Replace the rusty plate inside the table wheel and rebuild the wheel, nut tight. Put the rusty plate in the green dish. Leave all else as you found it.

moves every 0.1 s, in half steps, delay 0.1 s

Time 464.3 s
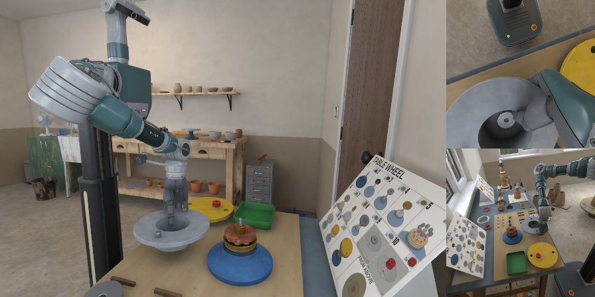C509 R464583403515571431479570568013t515534622i521561624m504563625r488556621l473558609e429492361

R495526504e503518507
R498510503e503504502
hold
hold
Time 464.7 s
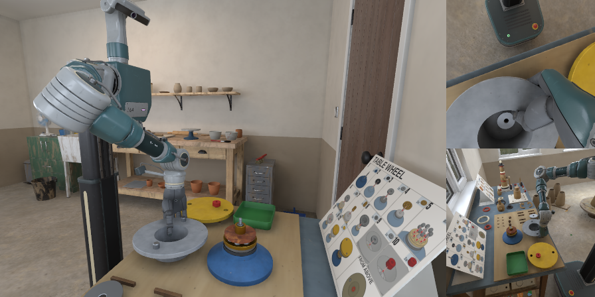C509 R463590403516571432480570568013t516534622i521560624m504562624r488554620l473558609e429495362

R499506502499500502500t503533485i499480492m501488495r500499500
R499504502t500512496i500493498m500496498
R499502502t499500500i500501500m500501500r500501500l500501500
R497500501t500500499i500502500m500502500r500502500l500502500
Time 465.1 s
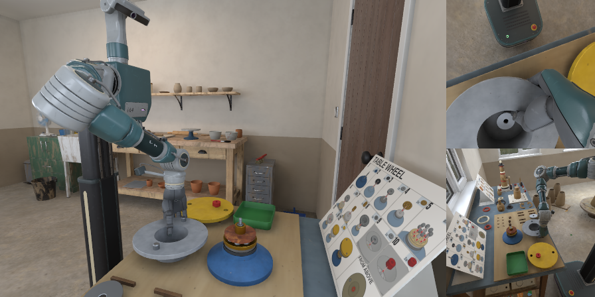C509 R463590403516572433479569570014t516531623i521560624m504561624r488554620l473558609e429495361

R498498503t500501499i500503500m500503500r500503500l500503500
R498496503t500501499i500503500m500504500r500504500l500503500
R497492505498500499500t499496500i500506500m499508500r500508501l500507500
R496490507501500498500t499487502i500515501m499516501r500519502l500514501
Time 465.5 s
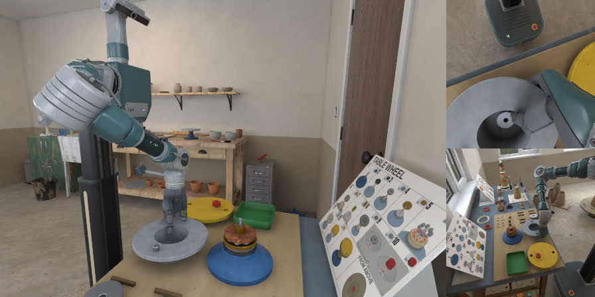C509 R463589403515572432479570569019t516529622i521563624m504564624r488556620l473560609e429495362

R494490506502500497500t499483502i500516501m500520501l500516501
R494490506t500488502i500511501m500518500r500514501l500514500
R494490510503500499500m501515499r500509500l500510500
R494488517503500499500t500499500m500511500
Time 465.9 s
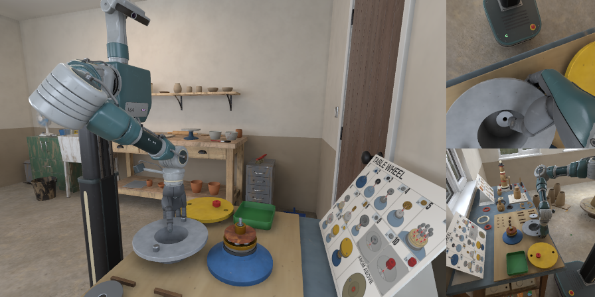C509 R463587404517572433480569570050t515514624i521579625m504579625r488575622l473577610e428494361

R492488532501500498500
R488486546m500498501
R487470548m500492501
R489452540m500492501
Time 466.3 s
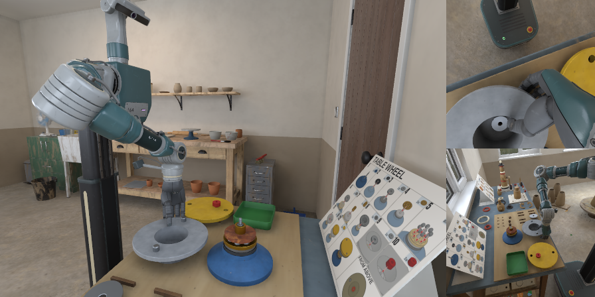C509 R461585409518573434481568570056t515514624i521580625m504589625r488581622l473583610e429494362

R494446525m500494500
R496452514
R497470505
hold
